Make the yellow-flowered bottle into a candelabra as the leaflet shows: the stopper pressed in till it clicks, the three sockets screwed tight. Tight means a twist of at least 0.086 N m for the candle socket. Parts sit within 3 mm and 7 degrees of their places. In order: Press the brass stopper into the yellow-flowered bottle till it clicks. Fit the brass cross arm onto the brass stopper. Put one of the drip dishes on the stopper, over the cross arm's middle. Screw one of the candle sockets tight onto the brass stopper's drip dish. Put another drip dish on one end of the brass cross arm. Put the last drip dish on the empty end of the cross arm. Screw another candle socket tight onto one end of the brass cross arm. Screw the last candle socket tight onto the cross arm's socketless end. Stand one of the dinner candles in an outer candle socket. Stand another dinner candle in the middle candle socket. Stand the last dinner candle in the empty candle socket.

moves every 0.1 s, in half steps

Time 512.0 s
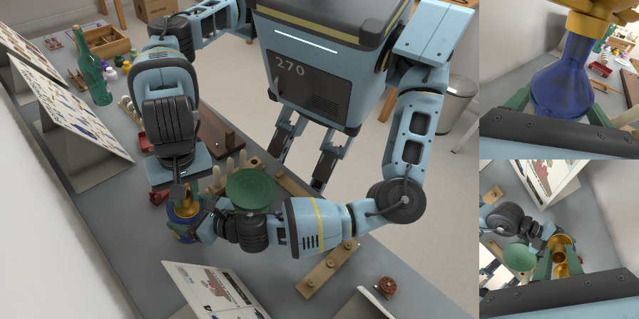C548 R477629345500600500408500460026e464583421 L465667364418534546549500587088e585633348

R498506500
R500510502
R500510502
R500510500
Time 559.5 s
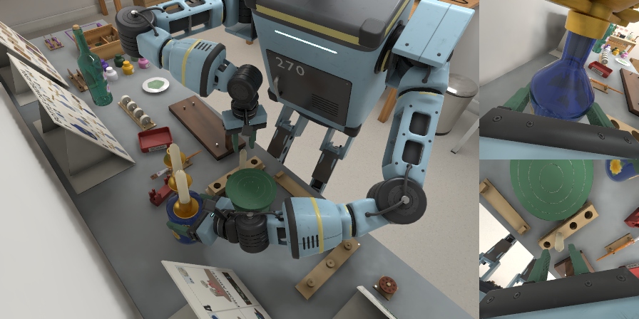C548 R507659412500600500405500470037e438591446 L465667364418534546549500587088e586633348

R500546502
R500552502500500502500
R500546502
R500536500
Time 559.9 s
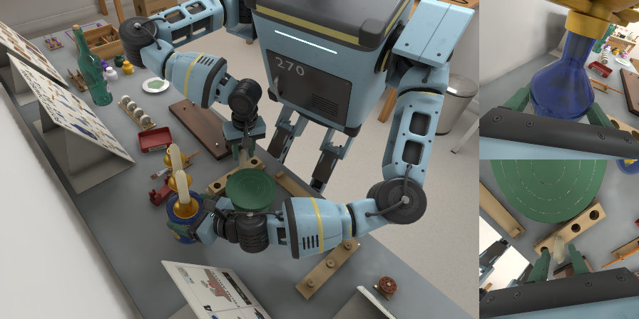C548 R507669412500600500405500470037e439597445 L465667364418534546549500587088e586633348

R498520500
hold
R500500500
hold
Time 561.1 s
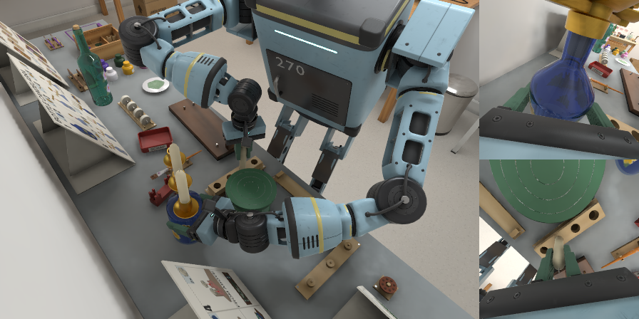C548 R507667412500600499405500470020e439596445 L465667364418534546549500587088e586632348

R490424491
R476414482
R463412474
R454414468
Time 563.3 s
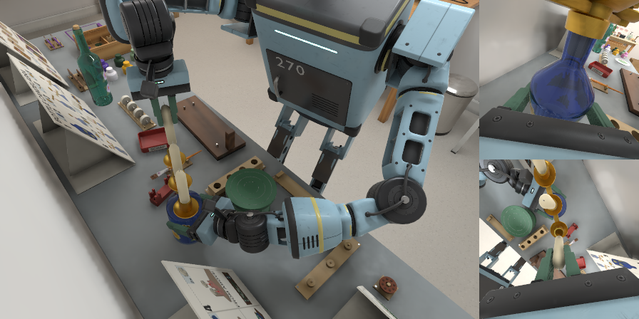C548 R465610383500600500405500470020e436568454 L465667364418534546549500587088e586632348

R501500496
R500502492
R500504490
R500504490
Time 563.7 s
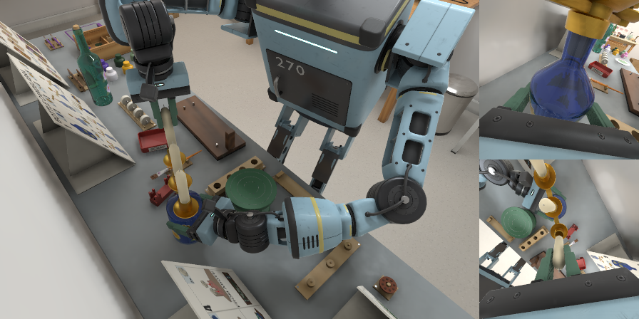C548 R465610381500600500405500470020e437568453 L465667364418534546549500587088e586632348

R500504490e506492493
R500504490e506494491
R500502492
R499504494
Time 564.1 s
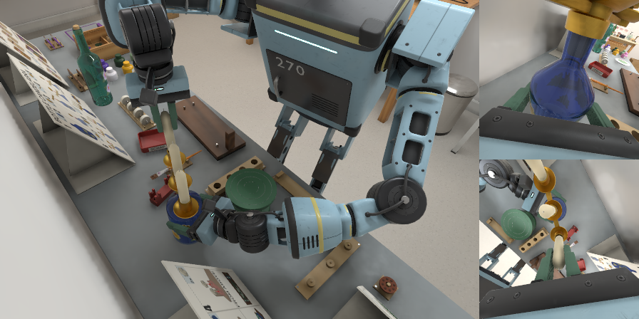C548 R465611379500600500405500470020e438568451 L465667364418534546549500587088e586633348

R500508498
R500510502
R500510502
R500512500
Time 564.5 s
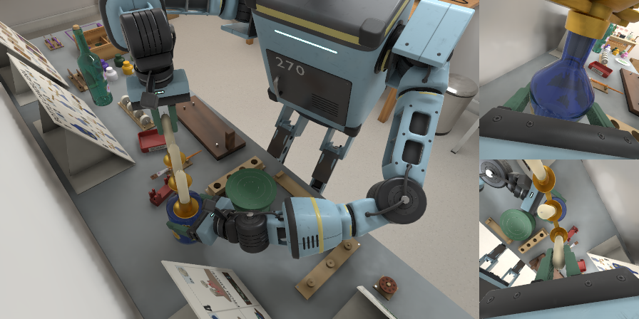C548 R465613380500600500405500470020e437569451 L465667364418534546549500587088e586633348

R500512500
R500512500
R500510500
R500510500
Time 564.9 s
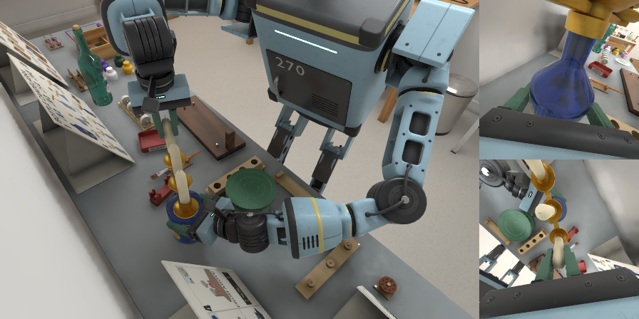C548 R465616379500600500405500470020e437570451 L465667364418534546549500587088e586633348

R500512500
R500512500
R500510500
hold
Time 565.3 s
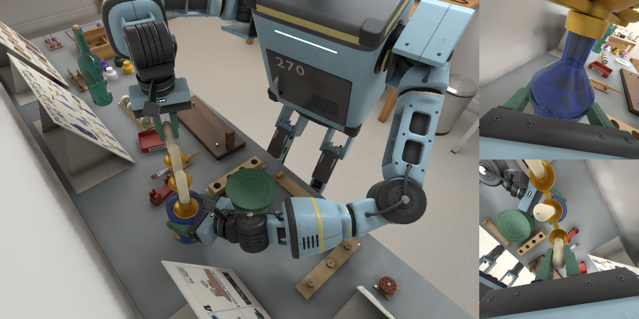C548 R465618379500600500405500470020e437571451 L465667364418534546549500587088e586632348

R500504500
hold
hold
R500500500
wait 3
R500500500500500500531 L500500500500500500521
hold
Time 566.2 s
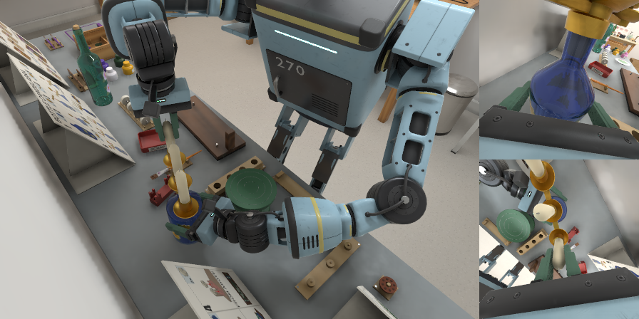C548 R465617379500600500405500470028e437571451 L465666364418534546549501587104e586633348

hold
hold
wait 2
R500498500
R500488500 L510496494
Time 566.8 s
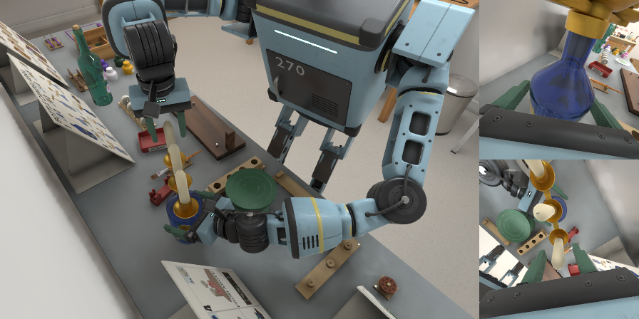C548 R465617379500600500405500470051e437571451 L465667364418534546549500587109e586633348

R500472500 L521490489
R500446498 L536484478
R502426500 L550480473
R504424517 L558476467
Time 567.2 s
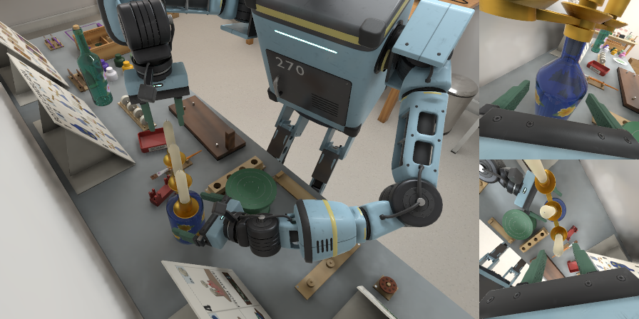C548 R465607379500600500405500470051e438566451 L473663359418534546549501587109e593630345

R507436537 L560474467
R512462559 L557476469
R516488570 L552478472
R512498561 L539484477
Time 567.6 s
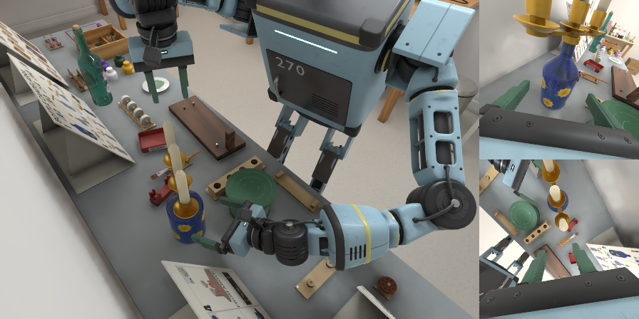C548 R467598391499600500404499470051e435562459 L485658352418534546549501587109e605627342

R508500541 L527488484
R505502520 L515494491
hold
R500500500
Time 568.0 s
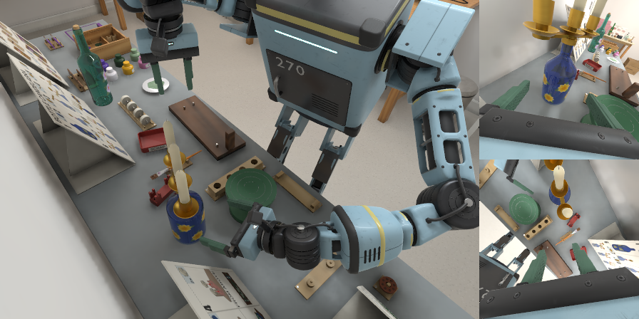C548 R468598396500600500404499470051e433563463 L489657350418534546549501587109e609626341

hold
hold
hold
hold
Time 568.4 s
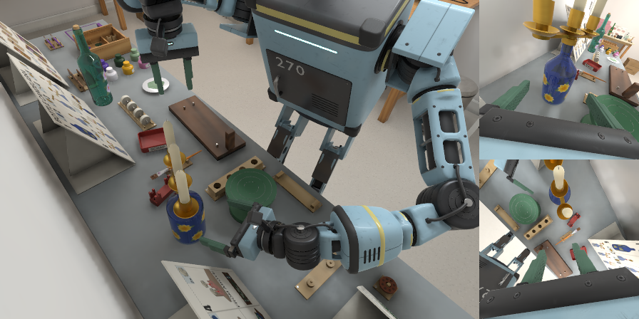C548 R468598396500600500404500470051e434563463 L489657350418534546549501587109e609626341

hold
hold
hold
hold
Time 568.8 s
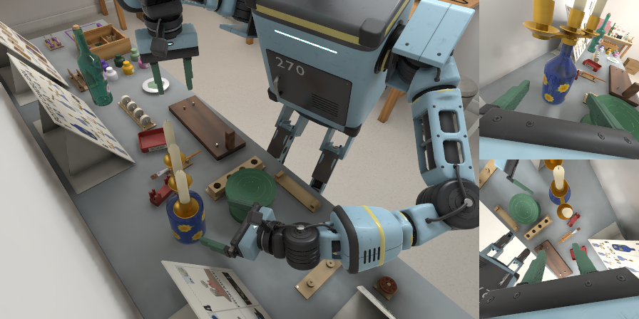C548 R468598396500600500404500470051e433563463 L489657350418534546549501587109e609626341

done
